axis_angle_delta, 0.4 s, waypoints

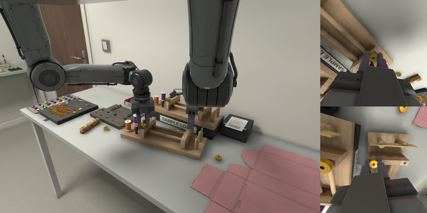R 486 -34 90, 0 0 -100, -91 -42 1, 23. L 356 133 89, 0 0 -100, -76 65 0, 25. Base. Camera -167 -340 503, 73 53 -42, 59 -81 1

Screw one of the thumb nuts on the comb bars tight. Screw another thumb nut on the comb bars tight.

right position: 0.1 0.1 0.0; rotation: 0.00 0.00 -1.00 42.3; gripper: 0.0
left position: 0.1 0.2 0.0; rotation: 0.01 0.00 -1.00 42.6; gripper: 0.0
base: 0.0 0.0 0.0
